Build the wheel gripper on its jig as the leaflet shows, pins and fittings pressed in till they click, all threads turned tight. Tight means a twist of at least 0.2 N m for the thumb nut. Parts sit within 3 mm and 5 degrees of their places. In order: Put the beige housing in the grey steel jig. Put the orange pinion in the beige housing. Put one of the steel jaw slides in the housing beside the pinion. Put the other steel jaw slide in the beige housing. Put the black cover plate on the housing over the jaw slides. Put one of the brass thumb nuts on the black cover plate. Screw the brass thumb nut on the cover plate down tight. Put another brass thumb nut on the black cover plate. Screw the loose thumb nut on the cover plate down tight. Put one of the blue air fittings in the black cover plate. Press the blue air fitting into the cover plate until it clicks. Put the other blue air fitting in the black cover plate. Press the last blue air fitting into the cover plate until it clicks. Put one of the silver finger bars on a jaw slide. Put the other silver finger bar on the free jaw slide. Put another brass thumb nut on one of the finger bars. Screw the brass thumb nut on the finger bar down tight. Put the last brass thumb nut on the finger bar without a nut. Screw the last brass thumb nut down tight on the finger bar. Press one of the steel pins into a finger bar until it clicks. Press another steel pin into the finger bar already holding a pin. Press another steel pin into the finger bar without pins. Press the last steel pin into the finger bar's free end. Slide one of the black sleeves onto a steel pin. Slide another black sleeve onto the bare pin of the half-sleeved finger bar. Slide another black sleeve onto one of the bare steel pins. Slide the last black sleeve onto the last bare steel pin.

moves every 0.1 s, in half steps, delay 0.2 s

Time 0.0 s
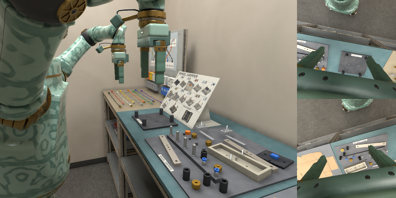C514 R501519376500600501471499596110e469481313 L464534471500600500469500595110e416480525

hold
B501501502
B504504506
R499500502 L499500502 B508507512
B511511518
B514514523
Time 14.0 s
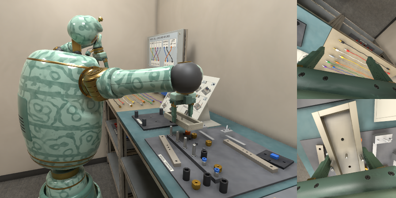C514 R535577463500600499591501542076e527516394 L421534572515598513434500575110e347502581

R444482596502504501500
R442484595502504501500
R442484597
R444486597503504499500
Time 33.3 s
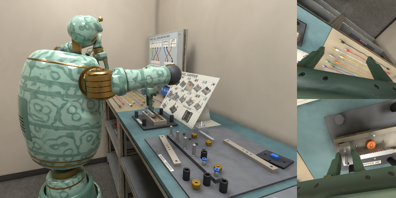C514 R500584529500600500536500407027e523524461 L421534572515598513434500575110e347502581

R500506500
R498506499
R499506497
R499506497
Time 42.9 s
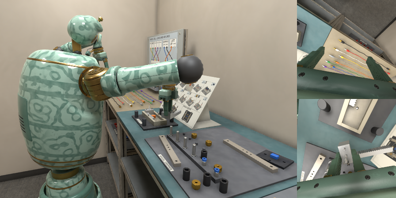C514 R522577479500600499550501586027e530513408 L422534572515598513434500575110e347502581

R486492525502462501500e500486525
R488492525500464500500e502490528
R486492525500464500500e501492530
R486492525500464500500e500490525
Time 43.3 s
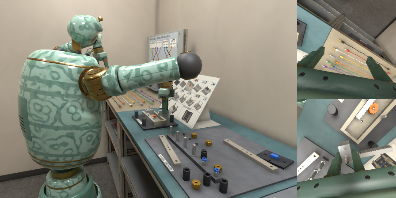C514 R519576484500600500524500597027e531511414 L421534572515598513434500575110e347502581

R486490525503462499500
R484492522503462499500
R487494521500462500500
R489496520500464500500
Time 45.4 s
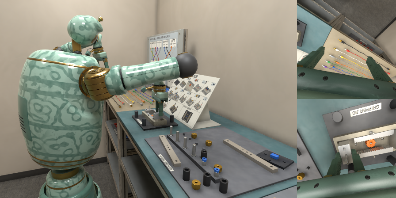C514 R513584496500600500465500594027e531512428 L421534572515598513434500575110e347502581

R500504500
R500506500
R498506499
R498506499
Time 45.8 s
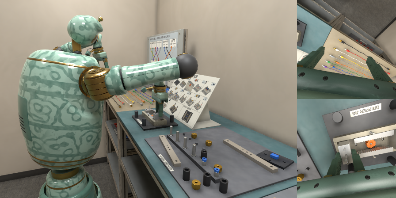C514 R513585496499600500465500594027e532513428 L421534572515598513434500575110e347502581

R498508499
R498496499
hold
hold
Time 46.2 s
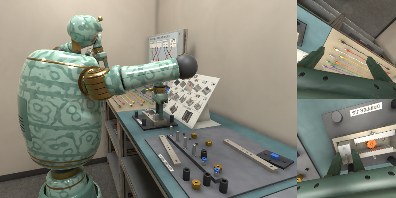C514 R513585496500600501465499594027e532513428 L421534572515598513434500575110e347502581

hold
hold
hold
R501496498
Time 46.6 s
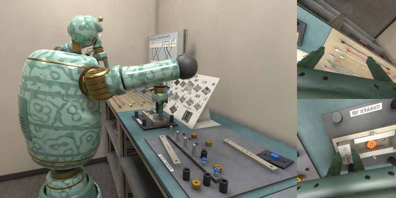C514 R513585496499600500465500594027e532513428 L421534572515598513434500575110e347502581

hold
R499498497
hold
R498500499
R500502500
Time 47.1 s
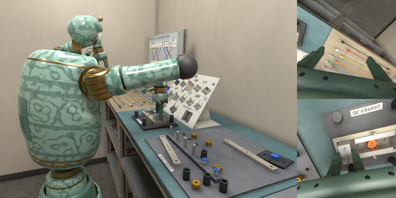C514 R513586496499600500465500594027e532513428 L421534572515598513434500575110e347502581

R500504500
R498506499
R498506499
R498506499
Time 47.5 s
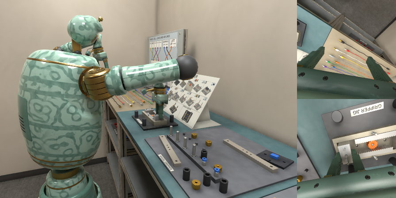C514 R513587496499600500465500594027e532514428 L421534572515598513434500575110e347502581

R500506500
R500506500
R498504499
hold
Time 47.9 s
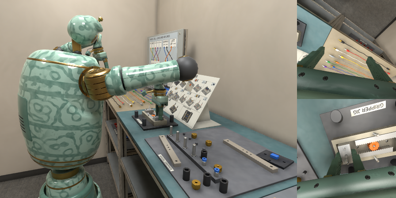C514 R513589496499600500465500594027e532515428 L421534572515598513434500575110e347502581

R500496500
hold
hold
hold
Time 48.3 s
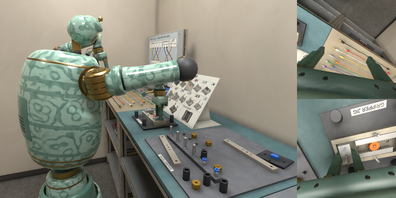C514 R513589496499600500465500594027e532515428 L421534572515598513434500575110e347502581

hold
hold
R498500499500500500510
hold
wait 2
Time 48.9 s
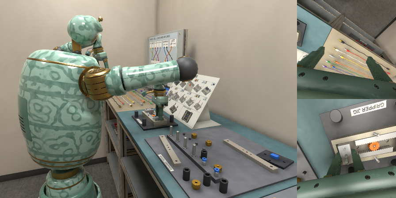C514 R513589496499600500465500594037e532515429 L421534572515598513434500575110e347502581

R501498498
R501482498
R501460498
R504440493
R514432483500504500500
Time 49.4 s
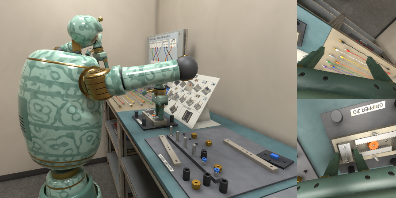C514 R513585496499600500465500594037e532513428 L421534572515598513434500575110e347502581

R522446478501516503500
R527468475503528505500
R530486472502534507500
R536496467500536506500
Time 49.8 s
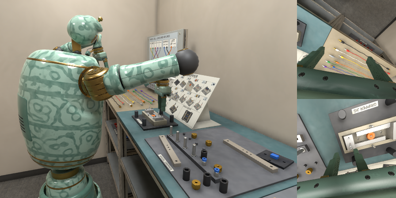C514 R518574492497600502476498597037e531509420 L421534572515598513434500575110e347502581

R539500462501538504500
R542502461503538505500
R542504461503536505500
R541504463503536505500
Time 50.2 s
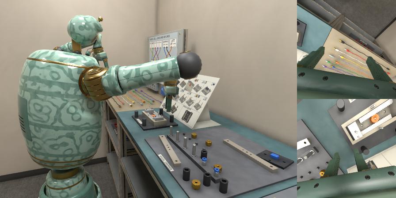C514 R526574484494600504504496600037e531512410 L421534572515598513434500575110e347502581

R541504463501536504500
R541504463500536506500
R542504461502538507500
R542502461503538505500
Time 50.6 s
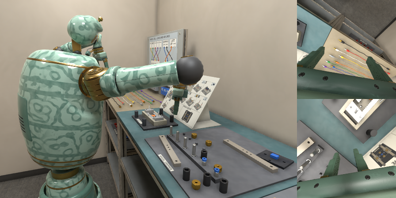C514 R535575476491599507531496595037e529515401 L421534572515598513434500575110e347502581

R541502463503536505500
R541502463503536505500
R543502463501536504500
R543502463501536504500
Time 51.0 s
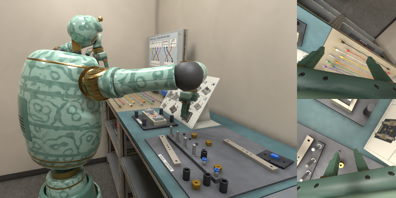C514 R544576467489599512556496583037e527518393 L421534572515598513434500575110e347502581

R541504463503536505500
R542504461503536505500
R542504461503536505500
R543502463501538504500
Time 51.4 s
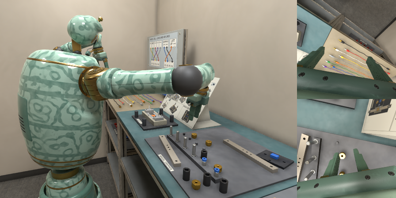C514 R554577459489598516576498565037e525521387 L421534572515598513434500575110e347502581

R543502463503538505500
R544502462503536503500
R544504462504536499500
R546504462505536497500
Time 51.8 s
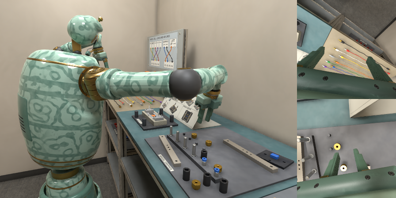C514 R563578451491597521591500541037e523523383 L421534572515598513434500575110e347502581

R545502464505536497500
R545502464507536498500
R546502462507536498500
R546502460505538497500
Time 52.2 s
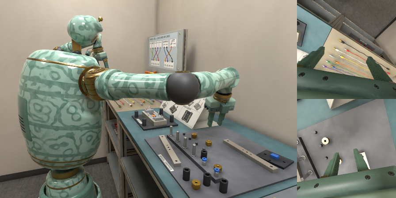C514 R573579443498596527599498515037e521524379 L421534572515598513434500575110e347502581

R546502462505538497500
R546504462505536497500
R546504462505536497500
R546502462506536496500
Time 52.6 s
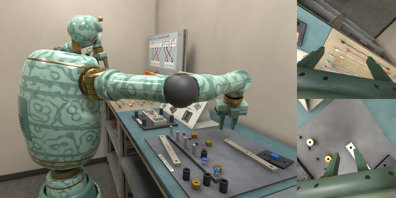C514 R583580434507595530599496487037e519526377 L421534572515598513434500575110e347502581

R546502460506536496500e499496496
R546502460507538498500
R546502460507538498500
R546504460505536497500
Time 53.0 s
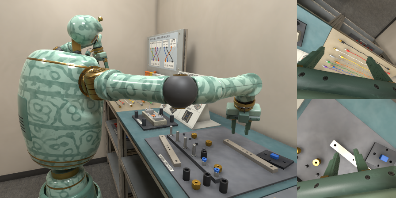C514 R593580426517594530592496460037e519526377 L421534572515598513434500575110e347502581

R546502460505536497500
R546502460505538497500
R544502460505538497500
R544502460505536497500
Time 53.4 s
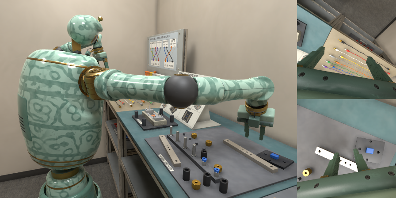C514 R603581417527592528577497436037e520526378 L421534572515598513434500575110e347502581

R544504462505536497500
R539508464505534497500
R526504479503522497500
R509502490
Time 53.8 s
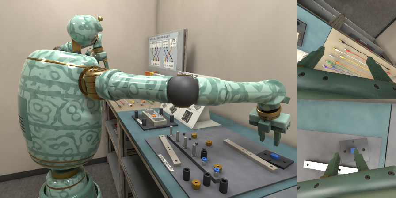C514 R612582409535591524557499418037e522527382 L421534572515598513434500575110e347502581

hold
hold
R503516497500502500500
R506530494
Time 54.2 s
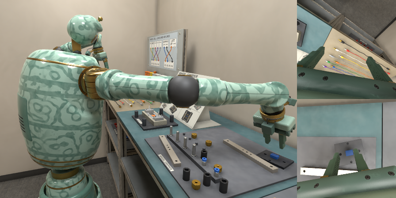C514 R613583408537590523555499416037e522527382 L421534572515598513434500575110e347502581

R506522496500502500500
R501506498
hold
hold
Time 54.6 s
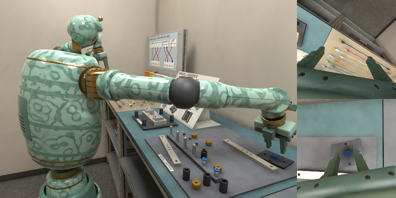C514 R614587407537590522553499415037e523528383 L422534572515598513434500575110e347502581

R500514500
R502528501
R500532500
R498526499
